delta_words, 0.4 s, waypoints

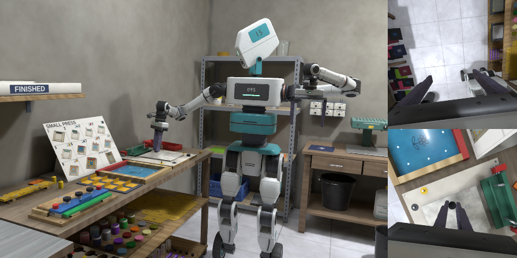R -213 419 1867, -11 99 -8, -59 0 80, 23. L 557 196 1545, 0 100 0, -93 0 38, 128. Base. Camera 1275, 0 15 99, 100 -3 0

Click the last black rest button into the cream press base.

R right 73 near 58 tipaway 0 close 23 L right 0 B500500500
